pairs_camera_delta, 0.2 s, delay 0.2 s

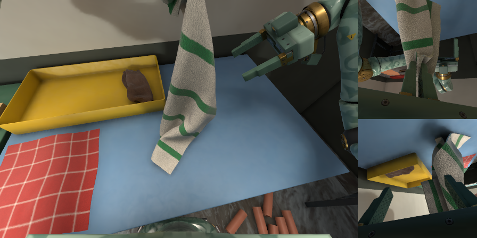R 161 -143 354, -78 38 49, 4 82 -57, 90. L -9 -186 195, 66 54 52, 36 -83 41, 6. Base. Camera 1203, 0 -57 -82

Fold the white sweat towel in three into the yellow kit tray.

R: position x=+0 y=+0 z=+0 rotation rx=+0.0 ry=+0.1 rz=+0.0 | L: position x=+5 y=+23 z=+3 rotation rx=+0.0 ry=+5.5 rz=+8.1 grip=-2 | base forward=+0 left=+0 turn_left=+0.0
